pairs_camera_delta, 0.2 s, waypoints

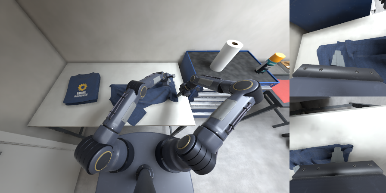R 305 -8 883, -34 51 79, 0 84 -54, 0. L 246 -149 951, 57 5 82, 0 100 -6, 0. Base. Head 0 57. Camera 1588, 0 -54 -84

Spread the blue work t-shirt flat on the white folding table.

R: position x=+2 y=-4 z=-6 grip=+15 | L: position x=-11 y=-2 z=-12 rotation rx=-1.6 ry=-1.2 rz=+0.2 grip=+15
